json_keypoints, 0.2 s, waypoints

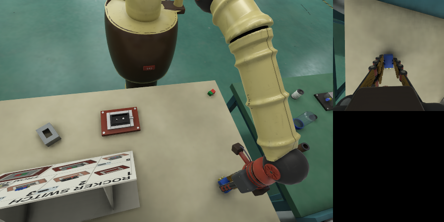R 824 150 43, 0 -1 -100, 22 -98 1, 29. Camera 841 -161 665, -47 24 -85, 26 96 12
{"arm": {"points": [823.7, 150.6, 162.9, 818.2, 173.7, 42.7, 829.1, 125.6, 43.1]}}

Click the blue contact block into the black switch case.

{"arm": {"points": [810.7, 138.1, 194.5, 806.5, 155.3, 74.3, 815.0, 118.3, 74.7]}}
